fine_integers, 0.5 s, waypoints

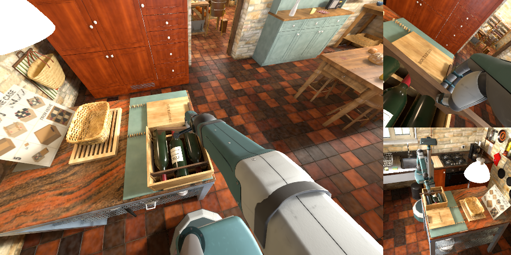R 35 585 1138, -10 11 -99, 12 99 10, 7, tips 16 36 124, 21 59 125, 4 58 126. Base. Head 75 55. Camera -41 243 1642, 15 55 -82, 97 -26 0
3489,58505,113828,-1815,-30242,-1612,744,1551,3621,12432,2132,5899,12496,379,5831,12570,0,0,0,13069,9609

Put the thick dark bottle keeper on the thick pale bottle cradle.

-2287,65641,111512,64,-30661,-1114,0,1563,5524,11733,2067,4877,12109,424,5096,12255,-1,1,1,13045,9599
